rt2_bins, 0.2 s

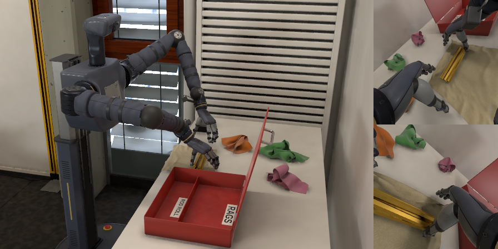R 522 74 833, 10 1 -99, 99 5 10, 96, tips 15 -12 123, 21 105 124, 4 106 125, -13 107 121, -28 104 102. L 450 269 877, -12 -21 -97, -88 47 1, 96, tips 15 12 123, 21 -106 124, 4 -107 125, -13 -107 122, -28 -104 102. Base. Camera 1031 -1624 1747, -31 87 -38, 94 33 0

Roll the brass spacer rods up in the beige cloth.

0 131 128 128 128 128 128 0 128 128 128 128 128 128 128 128 128 128 128 128 128 128 128 130 126 129 124 128 123 0 128 128 128 128 128 128 128 128 128 128 128 128 128 128 128 128 128 128
